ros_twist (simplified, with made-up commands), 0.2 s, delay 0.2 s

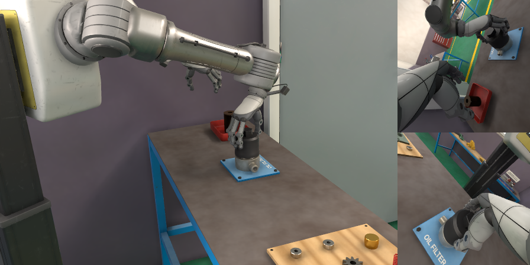R 606 -197 104, 0 -1 -100, -99 13 0, 74, tips 12 7 134, 26 96 135, 7 99 135, -12 94 132. L 679 66 232, 34 18 -92, -47 88 0, 79, tips 11 -3 134, 25 -99 135, 7 -99 136, -11 -99 131. Base. Camera -409 -979 624, 66 66 -35, 69 -72 -6

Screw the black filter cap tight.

right_twist: {linear: {x: -0.011, y: 0.006, z: 0.000}, angular: {x: 0.01, y: -0.01, z: -2.01}}
right_gripper: {position: 0.059}
right_thumb: {thumb_x: 0.000, thumb_y: 0.000, thumb_z: 0.000}
right_index: {index_x: 0.000, index_y: 0.000, index_z: 0.000}
right_middle: {middle_x: 0.000, middle_y: 0.000, middle_z: 0.000}
right_ring: {ring_x: 0.000, ring_y: -0.007, ring_z: 0.000}
left_twist: {linear: {x: 0.000, y: 0.000, z: 0.000}, angular: {x: 0.00, y: 0.00, z: 0.00}}
left_gripper: {position: 0.080}
left_thumb: {thumb_x: 0.000, thumb_y: 0.000, thumb_z: 0.000}
left_index: {index_x: 0.000, index_y: 0.000, index_z: 0.000}
left_middle: {middle_x: 0.000, middle_y: 0.000, middle_z: 0.000}
left_ring: {ring_x: 0.000, ring_y: 0.000, ring_z: 0.000}
cmd_vel: {linear: {x: 0.000, y: 0.000}, angular: {z: 0.00}}
